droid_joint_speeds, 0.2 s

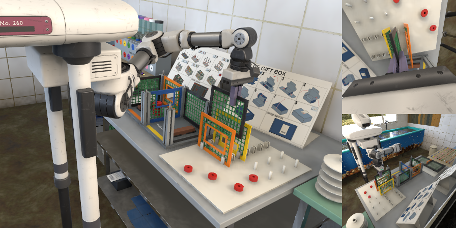R joints -41 107 72 109 68 100 16, 656 -129 1033, 0 0 -100, -100 -2 0, 4. Torso joints 583. Base. Camera -85 -803 1405, 53 75 -41, 83 -55 6

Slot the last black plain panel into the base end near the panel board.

[-0.22, 0.28, -0.26, -0.19, -0.32, 0.18, -0.51, 1.00, 0.000, 0.000, 0.000, 0.00]
